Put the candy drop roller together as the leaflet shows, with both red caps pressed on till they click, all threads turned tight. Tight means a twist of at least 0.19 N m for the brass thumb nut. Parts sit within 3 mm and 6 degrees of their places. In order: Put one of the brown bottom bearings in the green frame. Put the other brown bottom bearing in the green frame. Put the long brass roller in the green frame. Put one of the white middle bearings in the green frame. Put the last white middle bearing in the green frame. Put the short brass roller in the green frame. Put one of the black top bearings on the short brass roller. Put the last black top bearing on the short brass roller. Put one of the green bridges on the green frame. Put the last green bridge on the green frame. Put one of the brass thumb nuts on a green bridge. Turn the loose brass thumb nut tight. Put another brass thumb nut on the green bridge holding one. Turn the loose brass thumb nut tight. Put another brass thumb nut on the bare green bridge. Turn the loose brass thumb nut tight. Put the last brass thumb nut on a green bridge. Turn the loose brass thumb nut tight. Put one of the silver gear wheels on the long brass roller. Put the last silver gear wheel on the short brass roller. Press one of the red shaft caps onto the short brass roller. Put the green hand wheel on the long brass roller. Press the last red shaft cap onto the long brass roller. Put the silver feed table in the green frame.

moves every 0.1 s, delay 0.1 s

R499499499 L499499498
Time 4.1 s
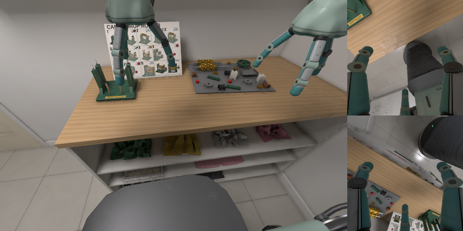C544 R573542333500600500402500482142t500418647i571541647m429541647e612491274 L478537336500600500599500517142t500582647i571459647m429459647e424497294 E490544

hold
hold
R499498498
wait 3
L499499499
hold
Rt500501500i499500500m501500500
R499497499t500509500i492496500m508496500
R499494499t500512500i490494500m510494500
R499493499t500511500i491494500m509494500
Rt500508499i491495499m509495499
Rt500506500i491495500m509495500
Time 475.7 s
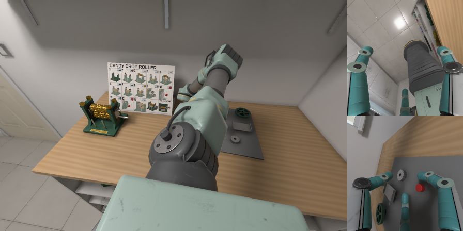C542 R555628368569548447462587530061t500461646i533519646m467519647e543543366 L393538245500600500518500598142t500582647i571459647m429459647e414497180 E420542

R500499499 B519501500
B532502500
B543503500
B551503500
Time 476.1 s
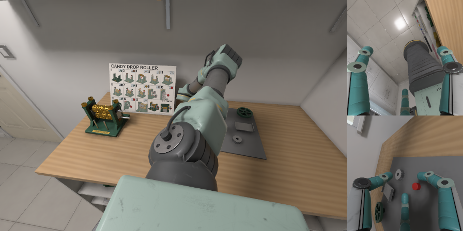C542 R554628368569549447461587530061t500461646i533519646m467519647e540544367 L393537245500600500518500598142t500582647i571459647m429459647e411498181 E420542

B556504500
B556503499
B551503499
B544503500
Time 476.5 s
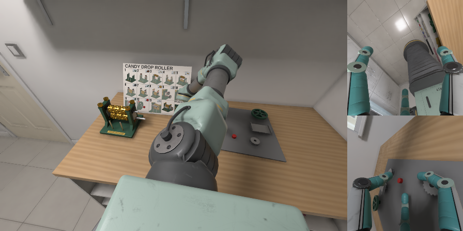C542 R555628368570548447462588530061t500461646i533519646m467519647e542544367 L393538245501600500517500598142t500582647i571459647m429459647e413498181 E420542

B534503500
B522501500
hold
hold
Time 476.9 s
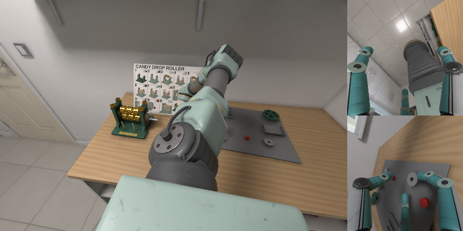C542 R557628368569548447462588530061t500461646i533519646m467519647e545543366 L394538245501600500518500598142t500582647i571459647m429459647e416497180 E420542

hold
hold
hold
hold
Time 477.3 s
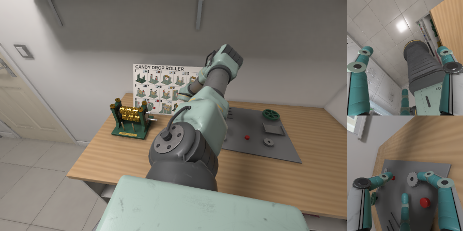C542 R555628368569549447461587530061t500461646i533519646m467519647e542544366 L394537245500600500518500598142t500582647i571459647m429459647e413497180 E420542

hold
hold
hold
hold
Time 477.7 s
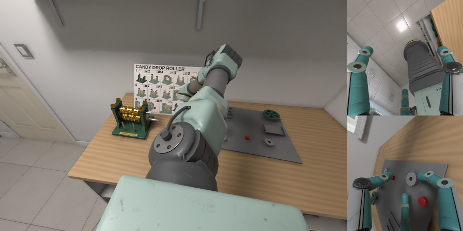C542 R555628368569548447462588530061t500461646i533519646m467519647e543544366 L393538245501600500518500598142t500582647i571459647m429459647e415498180 E420542

hold
hold
hold
hold
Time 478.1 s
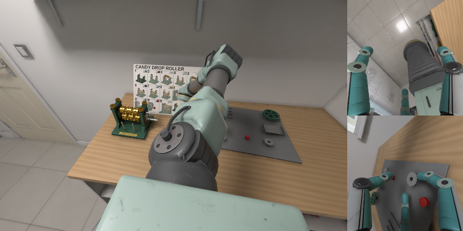C542 R555628368569549447462587530061t500461646i533519646m467519647e543544366 L393538245500600500518500598142t500582647i571459647m429459647e414497180 E420542

hold
hold
hold
hold
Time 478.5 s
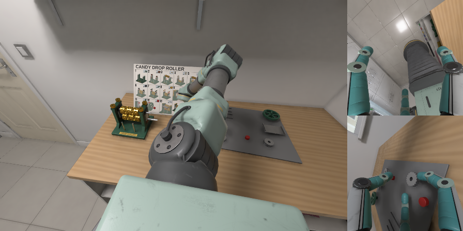C542 R555628368569548447462587530061t500461646i533519646m467519647e543544366 L393538245500600500518500598142t500582647i571459647m429459647e414497180 E420542

R508504495
R515510491
R520515488
R520516488
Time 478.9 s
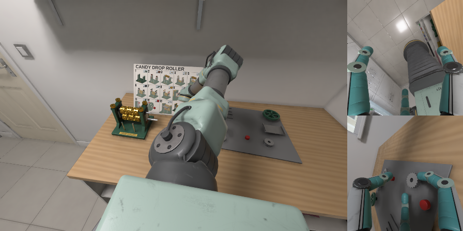C542 R558630367569548447462588529061t500461646i533519646m467519647e544544366 L393538245500600500518500598142t500582647i571459647m429459647e414497180 E420542

R518516488
R514515490t500504500i497498500m504498500
R509511492t500511500i491495500m509495500
R505507496t500503500i496497499m505498499
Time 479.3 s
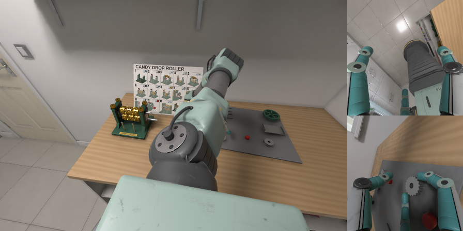C542 R563635363569548447462588529057t500463646i532519646m468518647e545546366 L393538245500600500518500598142t500582647i571459647m429459647e414497180 E420542

R502503498t500501500i498499500m502499500
Rt500501500i499499500m502499500
Rt500506499i493497499m507497499
Rt500510498i488494497m511494497
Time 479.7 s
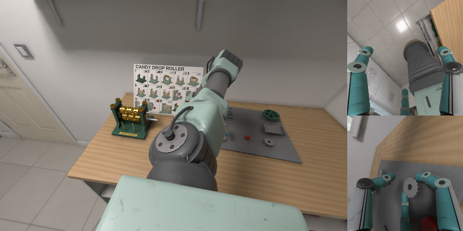C542 R564637363569548447462587530049t500468646i529516646m472516647e544547366 L393538245500600500518500598142t500582647i571459647m429459647e414498180 E420542

Rt500510497i487493495m513493495
Rt500506498
hold
hold
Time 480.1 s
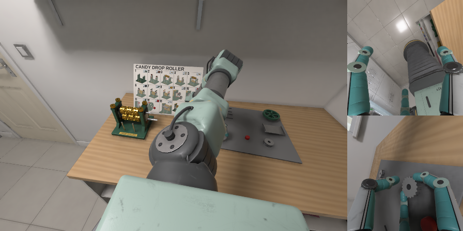C542 R564637363569548447462587530038t500478644i527512646m473512646e544547366 L393538245500600500518500598142t500582647i571459647m429459647e414497180 E420542

hold
R501494499
R501490499
R501483499
R501478498
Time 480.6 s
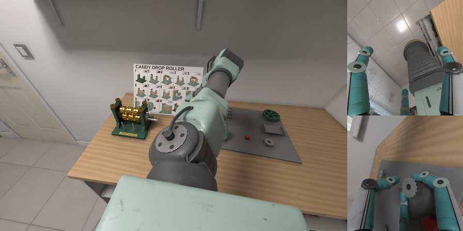C542 R564636363569549447462587530038t500478644i527511645m473512646e545547365 L393538245500600500518500598142t500582647i571459647m429459647e414497180 E420542

R501469498e510480492
R501463498e512477490
R501462499
R501466499
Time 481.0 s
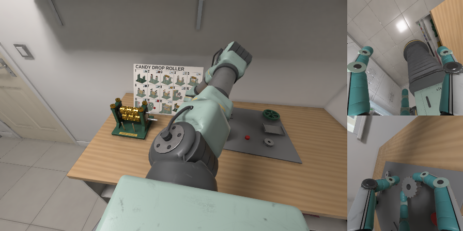C542 R564627363569549447461587530038t500478644i527511645m473512646e548541363 L393538245500600500518500598142t500582647i571459647m429459647e414498180 E420542

R501477499
hold
hold
hold
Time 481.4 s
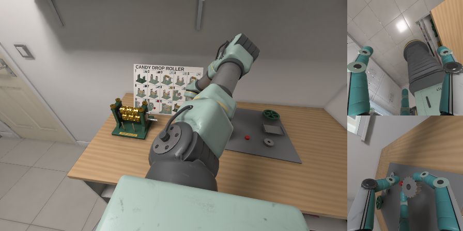C542 R564620363569549447461587530038t500478644i527511645m473512646e550535361 L393538245500600500518500598142t500582647i571459647m429459647e414498180 E420542

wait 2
R499499499500500501500
R492501501501499506500
R479505504504497514500e505497496
R461508508507494525500e511492491
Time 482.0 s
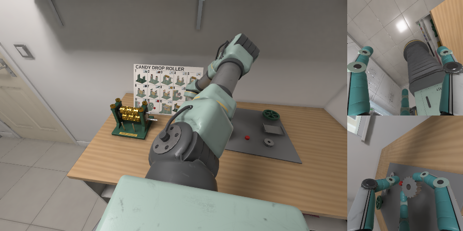C542 R563620363569549447460587529038t500478644i527511645m473512646e550535361 L393538245500600500518500598142t500582647i571459647m429459647e414498180 E420542

R441508511511492535500e515489487
R423502515514490544500e520485482
R410491517517488549500e522484479
R404477517520488550500e524484476
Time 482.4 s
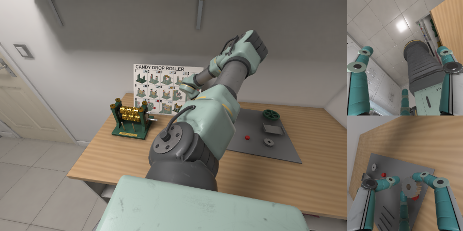C542 R547624367552574457433566533038t500478644i527511645m473511646e555532357 L393538245500600500518500598142t500582647i571459647m429459647e414498180 E420542

R406465514520488547500e524485475
R416459509519490542500e521488477
R433459505515492534500e517491481
R454468502511495524500e511495487
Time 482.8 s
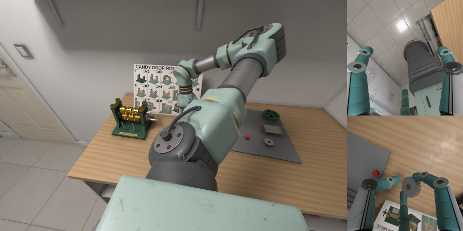C542 R516616373511597480406517530037t500478644i527511645m473511646e562526349 L393538245500600500518500598142t500582647i571459647m429459647e414498180 E420542

R474480500506497514500
Ri488498497
R497496499
hold
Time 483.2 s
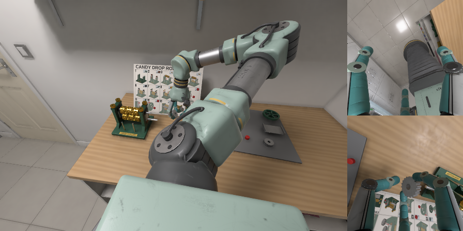C542 R503608374491599490404494526037t500478644i527511645m473511646e565525346 L393538246500600500518500598142t500582647i571459647m429459647e414498181 E420542

hold
hold
R501497499501500501500
R499498500502500504500
R494498503504499509500
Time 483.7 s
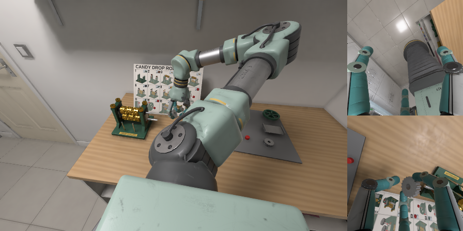C542 R503608374490599490404493526037t500478644i527511646m473511646e565525346 L393538245500600500518500598142t500582647i571459647m429459647e414497181 E420542

R489497507507498516500
R483496511510497523500
R480494512513497527500e527532481
R479492512514497529500e526535480
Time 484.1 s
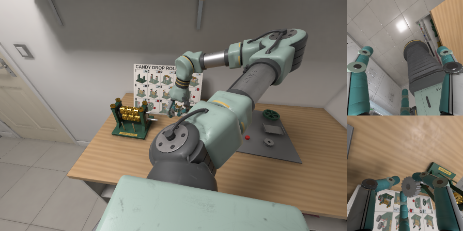C542 R499608376477597495405478523037t500478644i527511646m473511645e571530342 L393538245500600500518500598142t500582647i571459647m429459647e414497180 E420542

R481491511513498527500
R484491509511499522500
R490493505507500514500
R495495502504500507500
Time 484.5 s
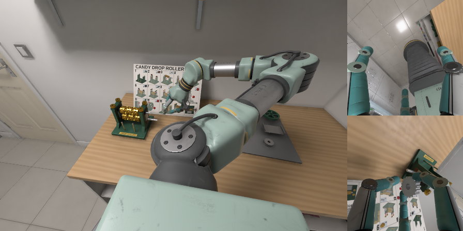C542 R491606381447584508417446515037t500478644i527511646m473510645e579543335 L393538246500600500518500598142t500582647i571459647m429459647e414498181 E420542

hold
R500498499
hold
hold
